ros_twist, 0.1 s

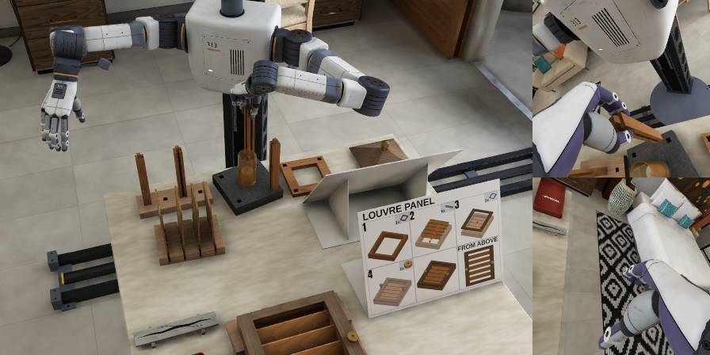R 668 -273 1132, 0 0 -100, 100 0 0, 96, tips 15 -12 123, 21 106 124, 4 106 125, -13 107 122, -28 104 102. L 325 122 1016, -1 -1 -100, 71 70 -1, 18, tips 15 -30 124, 24 -63 126, 6 -62 126, -10 -42 56, -22 -42 51. Base. Camera 1735 462 2125, -71 -14 -69, -21 98 2

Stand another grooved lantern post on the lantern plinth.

right_twist: {linear: {x: 0.000, y: 0.000, z: 0.000}, angular: {x: 0.00, y: 0.00, z: 0.00}}
right_gripper: {position: 0.096}
right_thumb: {thumb_x: 0.000, thumb_y: 0.000, thumb_z: 0.000}
right_index: {index_x: 0.000, index_y: 0.000, index_z: 0.000}
right_middle: {middle_x: 0.000, middle_y: 0.000, middle_z: 0.000}
right_ring: {ring_x: 0.000, ring_y: 0.000, ring_z: 0.000}
right_little: {little_x: 0.000, little_y: 0.000, little_z: 0.000}
left_twist: {linear: {x: -0.004, y: 0.035, z: -0.105}, angular: {x: -0.07, y: -0.02, z: -0.08}}
left_gripper: {position: 0.003}
left_thumb: {thumb_x: 0.000, thumb_y: 0.000, thumb_z: 0.000}
left_index: {index_x: 0.000, index_y: 0.000, index_z: 0.000}
left_middle: {middle_x: 0.000, middle_y: 0.000, middle_z: 0.000}
left_ring: {ring_x: 0.000, ring_y: 0.000, ring_z: 0.000}
left_little: {little_x: 0.000, little_y: 0.000, little_z: 0.000}
cmd_vel: {linear: {x: 0.000, y: 0.000}, angular: {z: 0.00}}
